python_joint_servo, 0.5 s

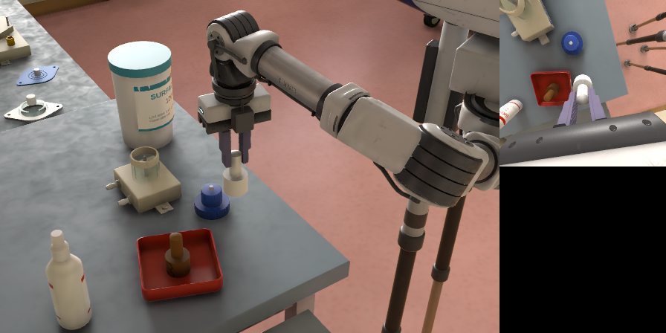R joints -9 116 74 102 61 98 -160, 532 -340 186, -1 0 -100, -87 49 0, 20. Torso joints 624. Camera 1265 249 845, -64 -49 -59, -61 79 0
arm.servo_j([-0.152, 2.027, 1.296, 1.785, 1.057, 1.710, -2.789])
arm.gripper.move(0.020)
torso.move(0.624)

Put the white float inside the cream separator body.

arm.servo_j([0.252, 2.038, 1.482, 1.384, 1.117, 1.715, -2.863])
arm.gripper.move(0.017)
